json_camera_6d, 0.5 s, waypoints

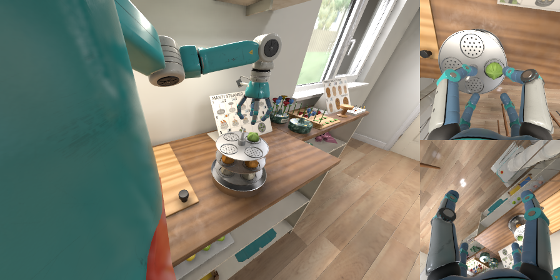R 328 -74 -29, 0 85 53, -50 -46 73, 126, tips 0 -73 123, 72 0 123, 0 72 123, -72 0 123. L 158 -85 520, 0 84 54, 19 -53 83, 61, tips 0 37 123, 37 0 123, 0 -37 124, -37 0 124. Base. Head 60 32. Camera 472, 0 -85 -53
{"right": {"position": [0.328, -0.074, -0.029], "rotation": [-0.866, 0.263, -0.425, -0.500, -0.458, 0.735], "gripper": 0.126, "thumb": [0.000, -0.073, 0.123], "index": [0.072, 0.000, 0.123], "middle": [0.000, 0.072, 0.123], "ring": [-0.072, 0.000, 0.123]}, "left": {"position": [0.158, -0.085, 0.520], "rotation": [-0.983, -0.102, 0.155, 0.186, -0.527, 0.829], "gripper": 0.061, "thumb": [0.000, 0.037, 0.123], "index": [0.037, 0.000, 0.123], "middle": [0.000, -0.037, 0.124], "ring": [-0.037, 0.000, 0.124]}, "base": [0.000, 0.000, 0.000], "head": [1.048, 0.557]}

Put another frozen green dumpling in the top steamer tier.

{"right": {"position": [0.327, -0.074, -0.029], "rotation": [-0.866, 0.263, -0.425, -0.500, -0.458, 0.735], "gripper": 0.126, "thumb": [0.000, -0.073, 0.123], "index": [0.072, 0.000, 0.123], "middle": [0.000, 0.072, 0.123], "ring": [-0.072, 0.000, 0.123]}, "left": {"position": [-0.005, -0.066, 0.527], "rotation": [-0.985, 0.084, -0.151, -0.172, -0.527, 0.832], "gripper": 0.061, "thumb": [0.000, 0.037, 0.123], "index": [0.037, 0.000, 0.123], "middle": [0.000, -0.037, 0.124], "ring": [-0.037, 0.000, 0.124]}, "base": [0.000, 0.000, 0.000], "head": [1.046, 0.558]}
